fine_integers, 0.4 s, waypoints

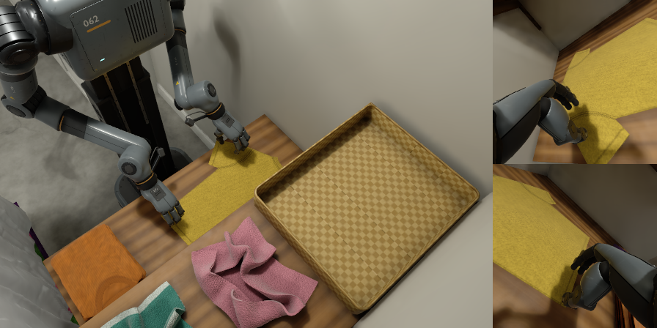R 361 -112 843, 0 0 -100, 100 8 0, 49, tips 17 14 123, 27 79 124, 6 81 125, -16 80 121. L 303 176 870, -1 0 -100, -93 -36 1, 49, tips 17 -16 124, 26 -79 124, 6 -83 125, -16 -80 121. Base. Camera 875 -259 2010, -37 33 -87, 64 77 2
36105,-11170,84320,-21266,-23119,20,4922,1689,1428,12327,2651,7933,12441,560,8067,12466,-1551,7961,12109,30274,17569,87025,25900,-17695,-210,4867,1710,-1574,12372,2647,-7894,12443,560,-8287,12463,-1559,-8041,12096,0,0,0

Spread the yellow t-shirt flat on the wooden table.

36020,-11129,82986,-21267,-23119,7,3690,1692,1887,12329,2636,7479,12442,560,7500,12466,-1541,7548,12109,27568,16288,83559,26314,-17097,-194,3187,1719,-2927,12166,2619,-6999,12340,560,-7722,12365,-1550,-7551,12096,0,0,0
